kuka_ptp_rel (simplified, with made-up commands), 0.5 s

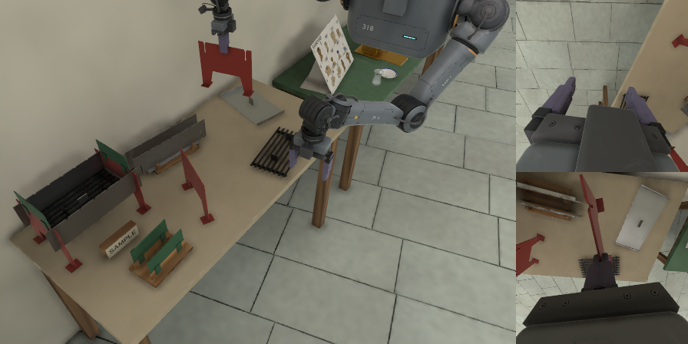R joints 14 140 -59 128 -34 19 6, 184 -574 1150, 0 0 -100, -99 -15 0, 3. L joints 35 -16 -31 77 14 -115 21, 533 -46 1071, 0 0 -100, 0 -100 0, 94. Torso joints 563. Base. Camera 1367 277 1937, -61 -36 -71, -51 86 -1

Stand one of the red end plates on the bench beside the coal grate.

R: PTP_REL {A1 -0.01, A2 0.00, A3 0.05, A4 -0.08, A5 -0.02, A6 0.05, A7 -0.01}
R: GRIP(0.0)
L: PTP_REL {A1 0.08, A2 -0.07, A3 0.03, A4 -0.13, A5 0.01, A6 0.06, A7 0.00}
SET_base({forward -60.1, left -67.1, turn_left 14.56})
